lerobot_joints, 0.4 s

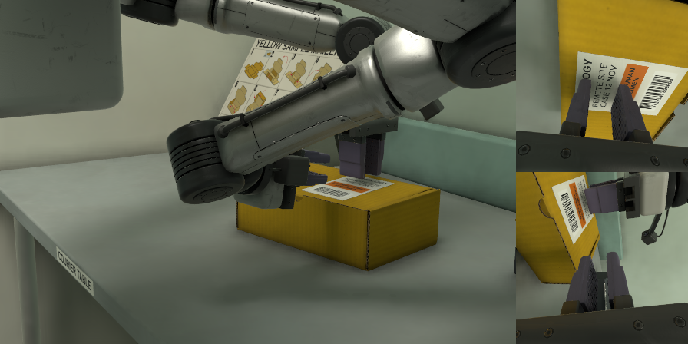R joints 78 -1 -126 113 -6 -107 32, 433 73 132, 97 16 -18, 18 3 98, 14. L joints 80 28 -96 84 83 -78 -25, 574 137 102, -2 -1 -100, -99 -16 3, 26. Torso joints 357. Base. Camera -137 -636 336, 55 80 -23, 82 -57 0
{"right_j1.pos": 78.3, "right_j2.pos": -0.6, "right_j3.pos": -126.0, "right_j4.pos": 113.4, "right_j5.pos": -6.3, "right_j6.pos": -107.0, "right_j7.pos": 32.1, "right_grip.pos": 15, "left_j1.pos": 79.5, "left_j2.pos": 28.4, "left_j3.pos": -96.5, "left_j4.pos": 83.7, "left_j5.pos": 83.3, "left_j6.pos": -78.2, "left_j7.pos": -24.6, "left_grip.pos": 28, "t1.pos": 356.5, "forward.pos": 0.0, "left.pos": 0.0, "turn_left.pos": 0.0}

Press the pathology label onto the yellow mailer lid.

{"right_j1.pos": 76.2, "right_j2.pos": 10.1, "right_j3.pos": -121.7, "right_j4.pos": 121.9, "right_j5.pos": -13.5, "right_j6.pos": -106.8, "right_j7.pos": 24.6, "right_grip.pos": 15, "left_j1.pos": 79.2, "left_j2.pos": 29.1, "left_j3.pos": -98.1, "left_j4.pos": 86.2, "left_j5.pos": 82.7, "left_j6.pos": -76.7, "left_j7.pos": -22.6, "left_grip.pos": 28, "t1.pos": 356.5, "forward.pos": -0.2, "left.pos": -0.1, "turn_left.pos": 0.0}
